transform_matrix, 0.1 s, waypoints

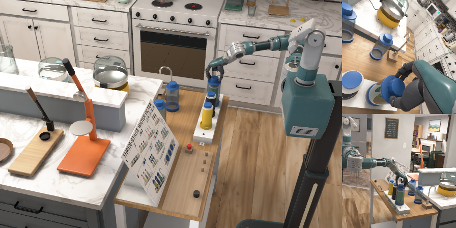R 409 -444 1075, -1 -1 -100, 92 -38 -1, 46, tips 15 16 124, 24 77 126, 6 77 126, -10 41 63, -21 39 57. Base. Camera 415 1377 2185, 10 -79 -60, -99 -14 2
matrix: 0.383 0.924 -0.011 0.409 0.924 -0.383 -0.009 -0.444 -0.013 -0.007 -1.000 1.075; gripper: 0.046; thumb: 0.015 0.016 0.124; index: 0.024 0.077 0.126; middle: 0.006 0.077 0.126; ring: -0.010 0.041 0.063; little: -0.021 0.039 0.057
base: 0.000 0.000 0.000

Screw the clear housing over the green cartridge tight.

matrix: -0.143 0.990 -0.003 0.408 0.990 0.143 -0.007 -0.445 -0.007 -0.004 -1.000 1.077; index: 0.024 0.077 0.125; middle: 0.006 0.078 0.125; ring: -0.010 0.041 0.065; little: -0.021 0.039 0.059
